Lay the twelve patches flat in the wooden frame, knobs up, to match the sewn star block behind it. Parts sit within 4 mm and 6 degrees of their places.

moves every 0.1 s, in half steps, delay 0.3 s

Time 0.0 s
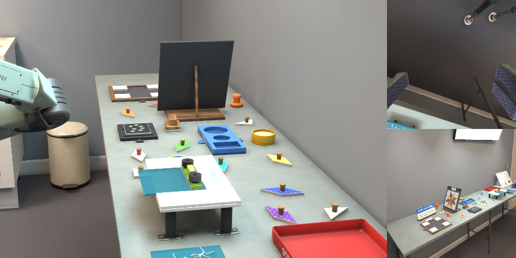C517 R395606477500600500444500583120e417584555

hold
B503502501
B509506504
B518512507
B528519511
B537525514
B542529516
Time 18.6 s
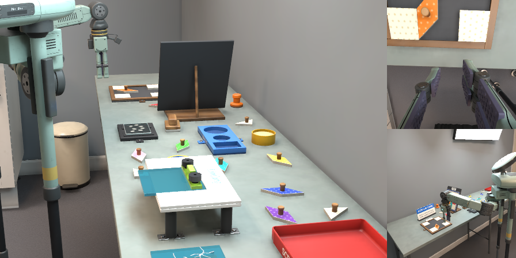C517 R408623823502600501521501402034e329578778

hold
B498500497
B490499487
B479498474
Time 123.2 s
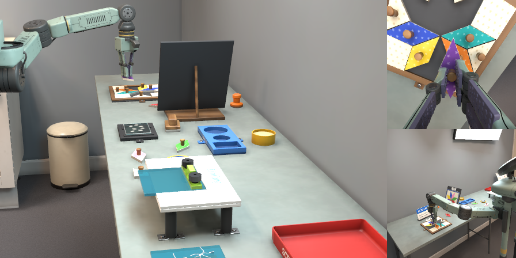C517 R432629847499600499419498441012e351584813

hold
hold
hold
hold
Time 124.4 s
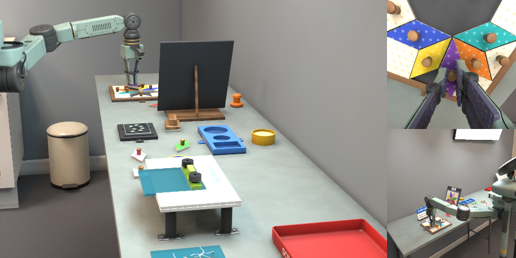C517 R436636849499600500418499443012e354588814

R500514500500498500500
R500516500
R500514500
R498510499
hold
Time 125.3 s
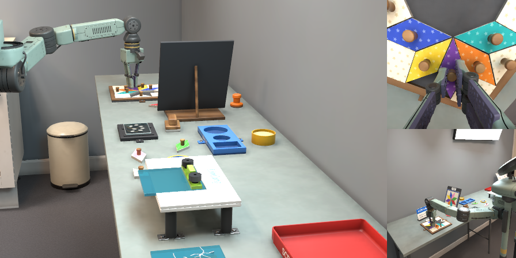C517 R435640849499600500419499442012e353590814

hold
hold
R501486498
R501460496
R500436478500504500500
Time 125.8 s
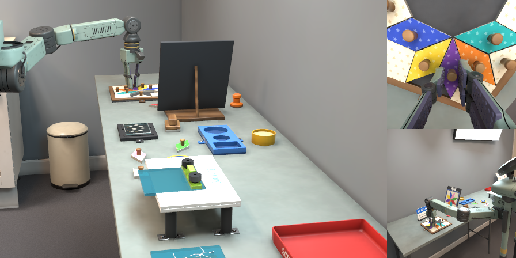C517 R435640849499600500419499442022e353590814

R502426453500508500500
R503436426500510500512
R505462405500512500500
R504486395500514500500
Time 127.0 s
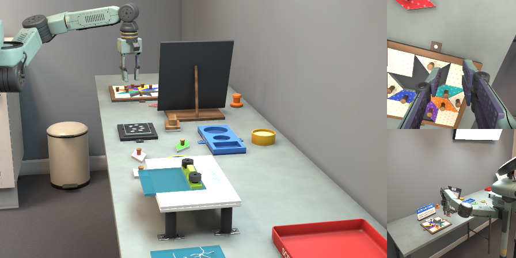C517 R438623805500600501409500459034e350579812

R516500391497514501500
R516500391497516501500
R517500394500514500500
R520500393500514500500
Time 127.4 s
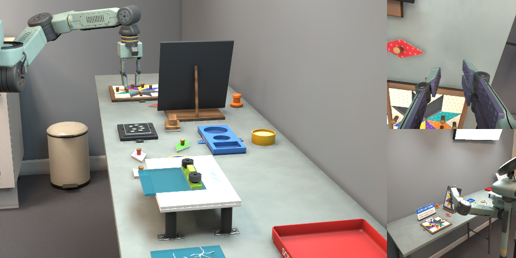C517 R441623782500600501405500469034e356577810

R522500393498514499500
R525500392497514501500
R527500393497516501500
R529502397500514500500
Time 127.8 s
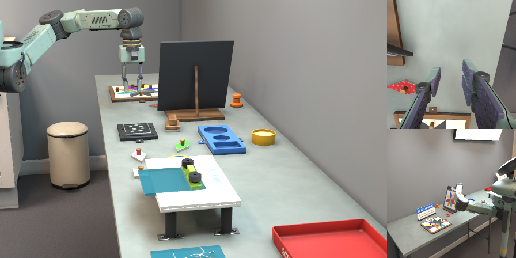C517 R445623759500600501402500479034e369574806

R532500397500514500500
R535500399498514499500
R539500396498516499500
R544500400498516499500
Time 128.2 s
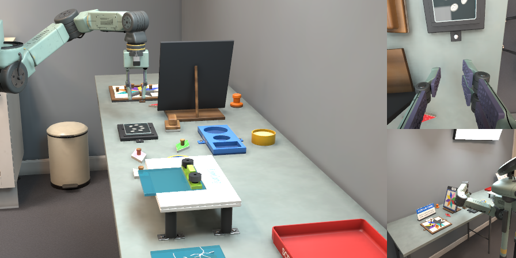C517 R451623736499600500400499490034e386572797

R547500402498514499500
R549500403499514497500
R551500407499516497500
R557500408498516499500
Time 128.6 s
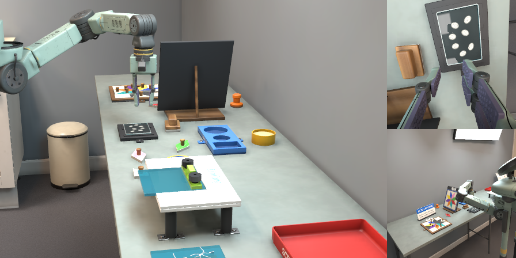C517 R459623714499600500400499501034e403571784

R562502412500514500500
R567502412501514498500
R568506418499516497500
R564514427499514497500
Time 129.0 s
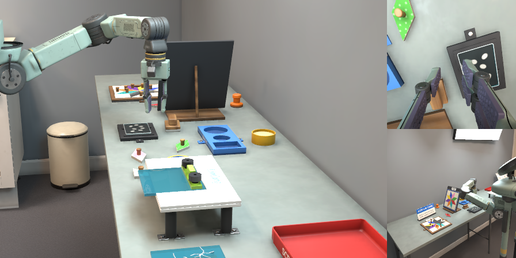C517 R471623694499600500401499513034e416572765

R554526442499512497500
R541532460499510497500
R525532480498506499500
R512524496498504499500
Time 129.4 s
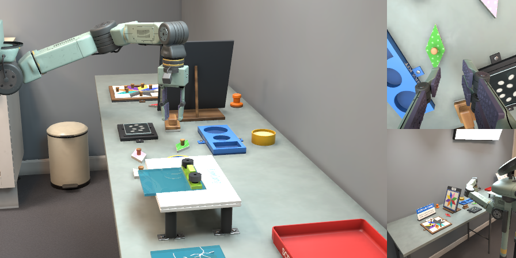C517 R485625676499600500403499523034e426576743

R504512501
hold
hold
R500524500
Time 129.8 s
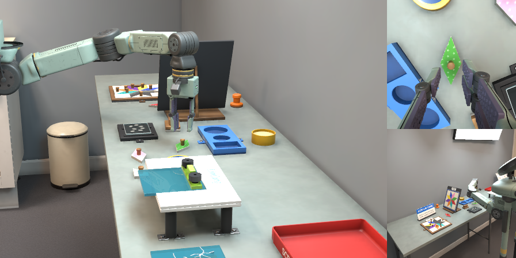C517 R491631670499600500404499528034e429581735

R500546500500498500500
R500550500
R500536500500498500466
R500520500
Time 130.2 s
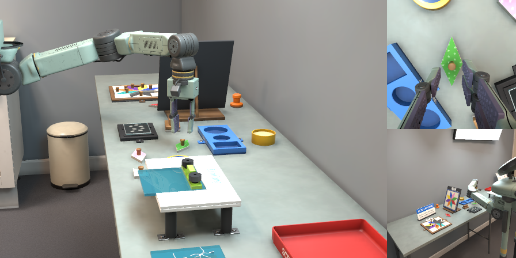C517 R491633670500600500404500529034e429582735

R500508500
hold
hold
hold
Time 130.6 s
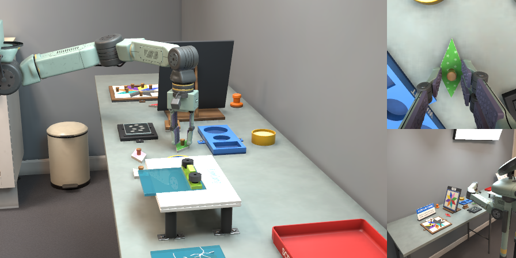C517 R491641670499600500404499528027e430586736

hold
R498472503
R492444512
R476428532501496498500
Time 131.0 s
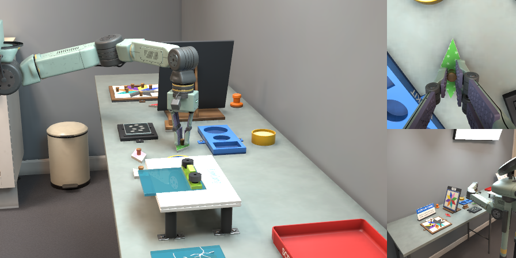C517 R491641670499600500404499528012e430586737

R461430553500490500500
R449444571499486502500
R443466584501486503500
R439484589501484503500
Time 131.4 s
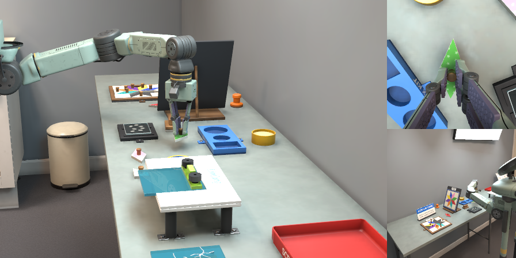C517 R488632673500600500404500527012e428580740

R438494591501484503500
R437498593501484503500e440480595
R439500594501484503500
R441500598500482500500
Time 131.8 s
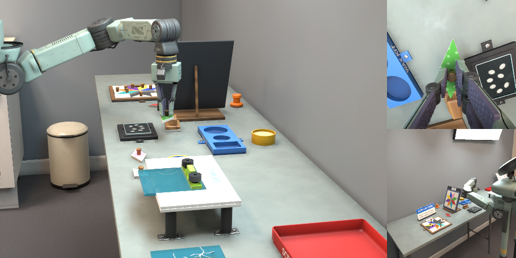C517 R476623690500600500401501516012e420574760

R445502595501482503500
R447502599501484503500
R452502600501484503500
R455500602500484500500
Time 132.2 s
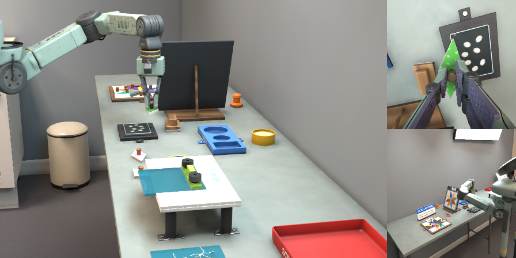C517 R463623710501600500400501504012e406570779

R459500602500484500500
R464500606501482503500
R471500607501482503500
R478500607502484501500
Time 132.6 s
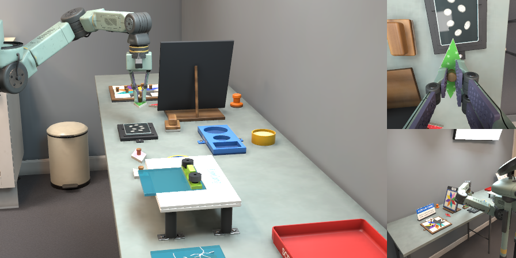C517 R453623731501600500400501492012e389571795

R484502609502484501500
R490502610500482500500
R494500611500482500500
R498500609502484501500
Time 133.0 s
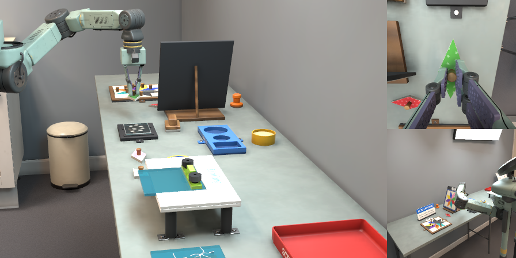C517 R446623754500600500402500480012e372573805

R502500611502484501500
R507500610502484501500
R513500609501484498500
R515502608503482499500
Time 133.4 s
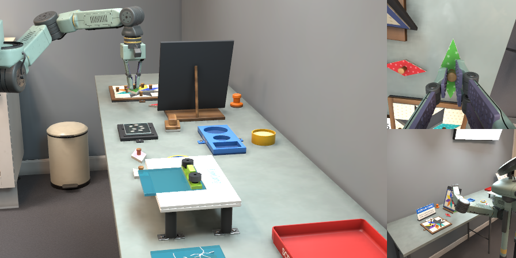C517 R444623777500600499405500467012e361576809

R519506610503482499500
R520516604503484499500
R521526602501484498500
R519538581501486498500
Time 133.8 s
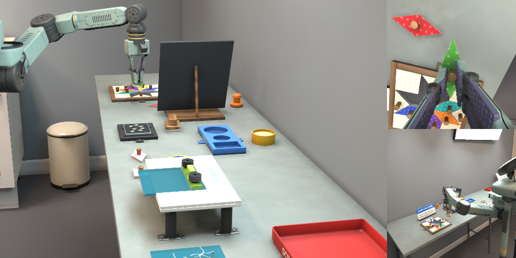C517 R446623801500600499410499456012e358578810

R514548555503490499500
R508546532503494499500
R506536513
R503518502
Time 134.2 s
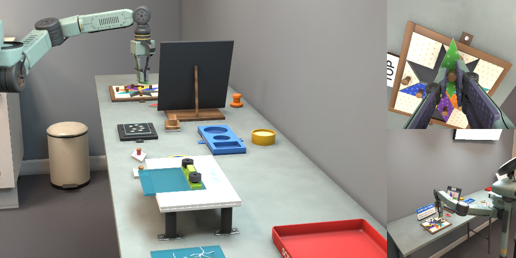C517 R450628822500600499416499446012e361582811

hold
hold
hold
R500504500
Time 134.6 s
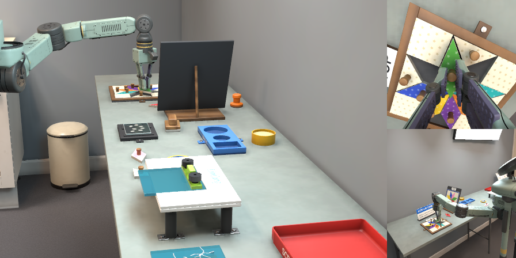C517 R451636827500600500418500443012e362586812

R499508497500498500500
R499514497
R500514500
R499514502
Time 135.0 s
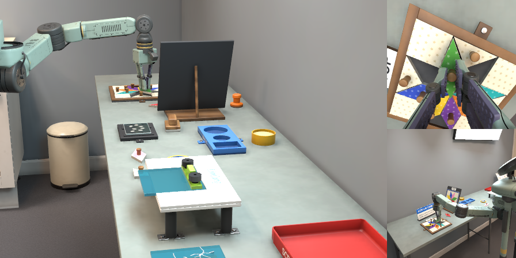C517 R451637826500600500418500443012e362586812

R500510500
hold
R500502500
hold
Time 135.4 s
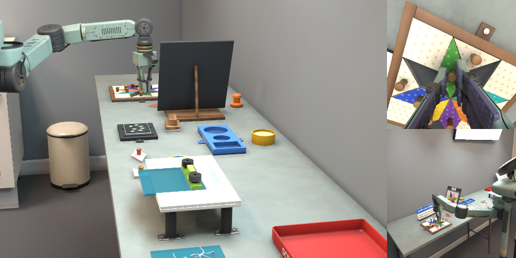C517 R451640826500600500418500443012e362587812

R500500500
R500500500500500500510
hold
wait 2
R500496500
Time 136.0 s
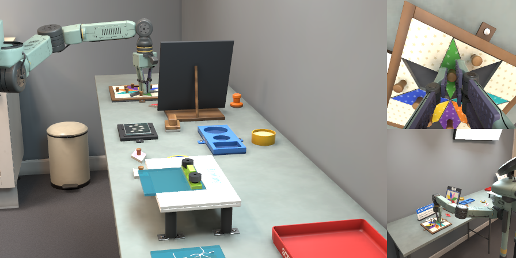C517 R451640826500600500418500443012e362588812

R501472496
R498448489
R496430466500502500500
R493428441500504500512
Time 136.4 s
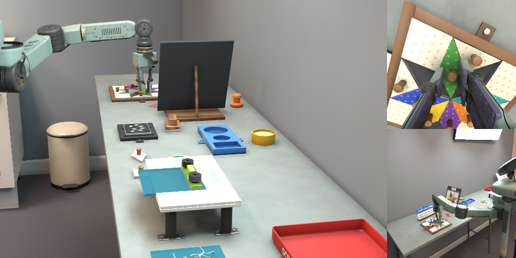C517 R451640826500600500418500443022e362588812

R491448418499506502500
R490470402499506502500
R489488392499506502500
R490496391500506500500
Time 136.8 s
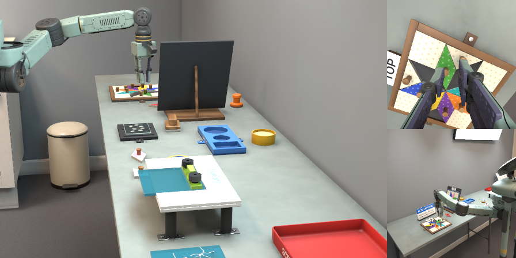C517 R450627819500600500417500444023e361581810

R493500390498508499500
R496502390497508501500
R497502391499506502500
R498500389499506502500
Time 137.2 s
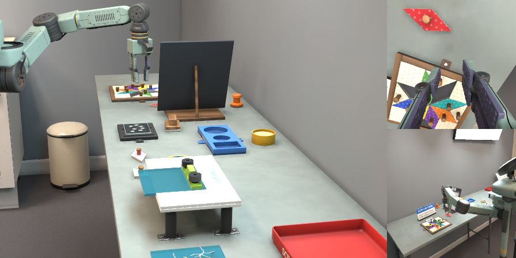C517 R448622797500600501415500448034e360577809

R500500390497508501500
R502502391498508499500
R502502391498506499500
R503500392500506500500
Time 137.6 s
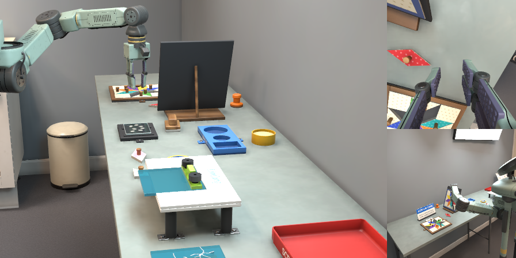C517 R447622774500600501412500452034e365574807

R506498392499506502500e568508473
R506500392497506501500e572516470
R507502395498506499500e567504463
R507500395500506500500e564488453
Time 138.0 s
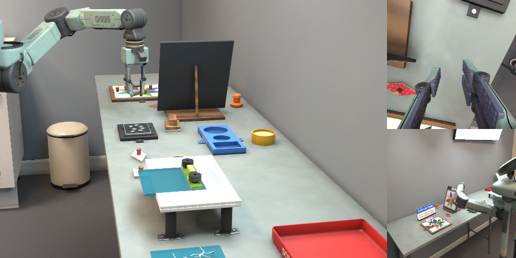C517 R448623751500600501410500457034e375571802

R509498391500508500500
R511500395498508499500
R510500394498506499500e574520441
R511500392498506499500e576526435
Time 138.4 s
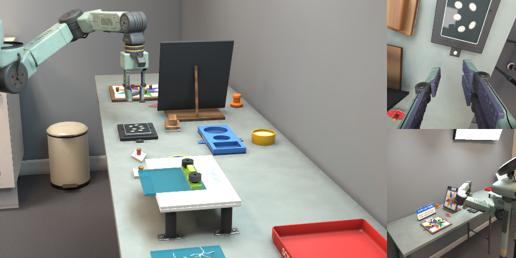C517 R450623727500600501408500461034e390571794

R512502391497506501500
R512500393500506500500
R512498393500508500500
R512500393498508499500
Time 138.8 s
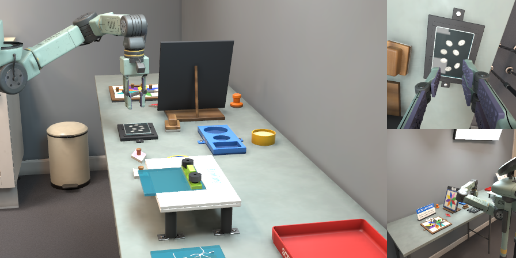C517 R452623704500600500406500466034e406573781

R512502393498506499500
R512502393498506499500
R513506396498506499500
R513512396498506499500
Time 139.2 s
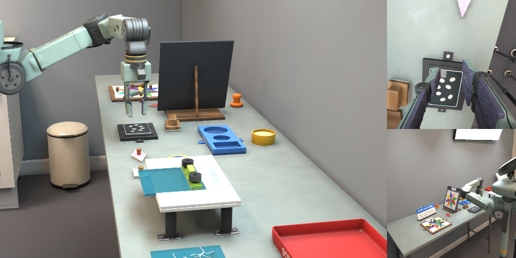C517 R455623681499600500404499470034e418572762

R510522411499506497500
R507532431
R506534458498504499500
R504528483
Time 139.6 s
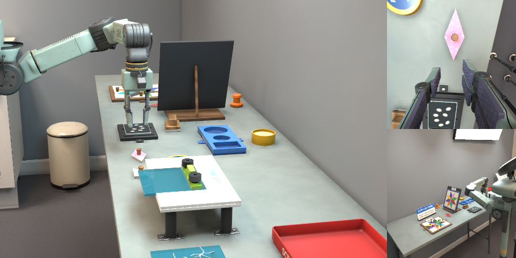C517 R458624658499600500403499475034e425573742

R502518497
hold
hold
hold
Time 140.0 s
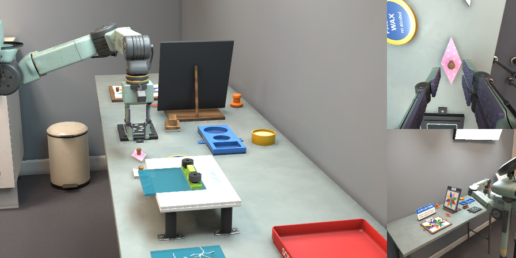C517 R459630648500600500403500477034e428576732

R500524500
R501546503500498500500
R501548503
R501536503500500500466
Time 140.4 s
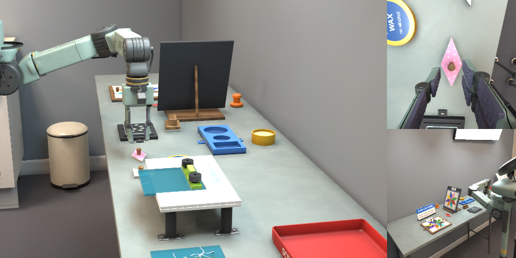C517 R459632648500600500403500477034e428577733

R500520500
R500508500
hold
hold
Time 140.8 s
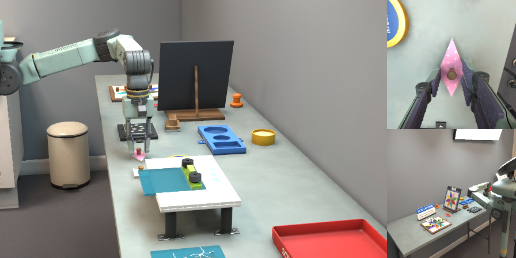C517 R459641648500600500403500477030e429581734

hold
R500500500
R500496500
R499474504
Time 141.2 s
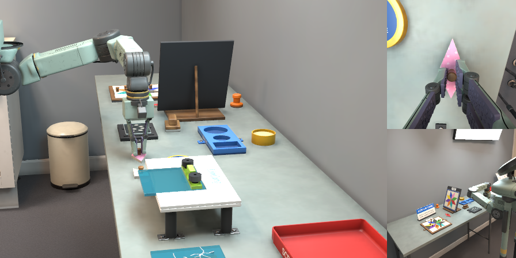C517 R459641648500600500403500477013e429581734

R500448514
R498432539500494500500
R497428563500488500500
R494444587502484501500
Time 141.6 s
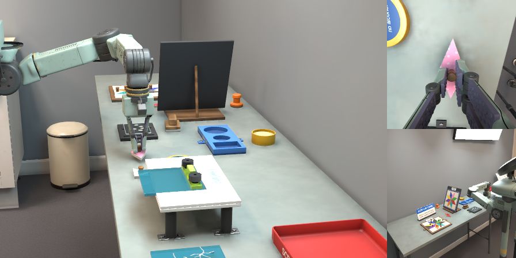C517 R459638649500600500403500477012e429580734

R490466599502482501500
R489484605501482503500
R486494606501480503500
R483500606502480501500
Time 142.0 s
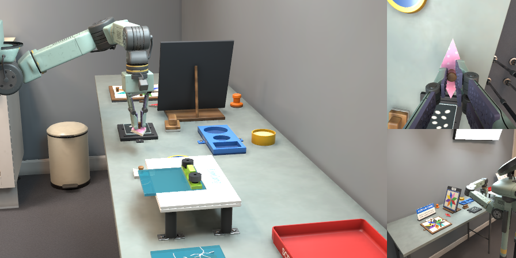C517 R458625664500600500405500468012e424573745

R481502609502480501500
R481500609502482501500
R479500606500482500500
R479502606502482501500
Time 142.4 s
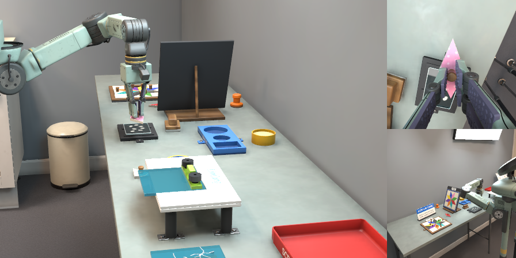C517 R455623687500600500411500455012e416571765

R479500608501480503500
R480500607501480503500
R479500608500480500500
R480500607500482500500
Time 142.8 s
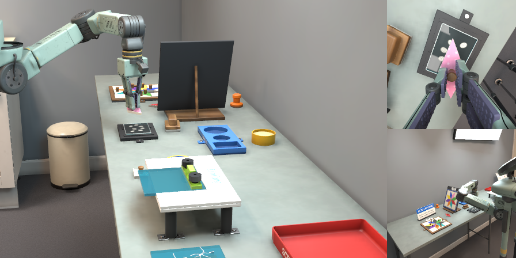C517 R450623710500600500418500443012e402570783

R485500607502482501500
R488502607502482501500
R489502608502480501500
R492500607502480501500
